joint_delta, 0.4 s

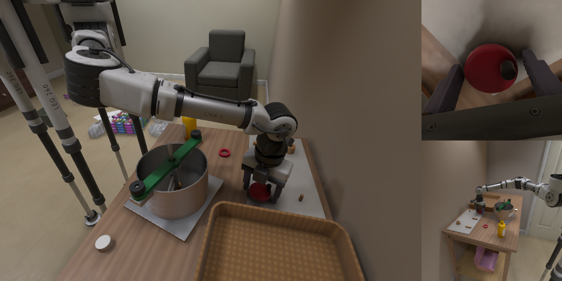R joints 41 89 -104 76 94 -76 128, 841 -43 29, -1 1 -100, 100 -7 -1, 72. Torso joints 621. Base. Camera 901 -421 463, -40 70 -59, 87 50 0

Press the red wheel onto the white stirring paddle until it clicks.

R500500500500500500500462
